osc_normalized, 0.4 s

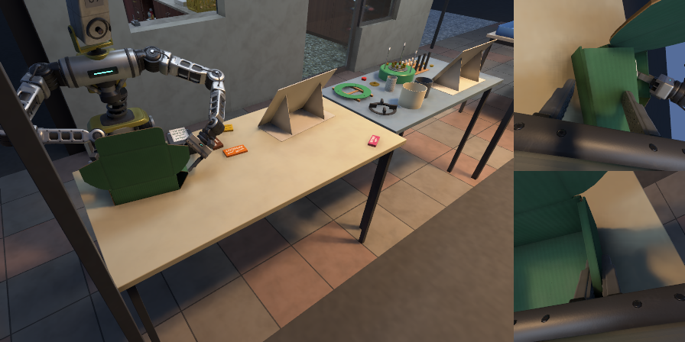R 454 -104 43, 51 -5 -86, -10 -99 0, 9. L 487 186 83, 20 -83 -52, -42 -55 72, 68. Base. Camera 1569 -20 881, -70 36 -62, 46 89 -1

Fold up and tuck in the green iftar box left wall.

[0.000, 0.000, 0.000, 0.000, 0.000, 0.000, 1.00, -0.027, -0.130, 0.038, 0.243, -0.023, 0.123, -0.24, 0.000, 0.000, 0.000]
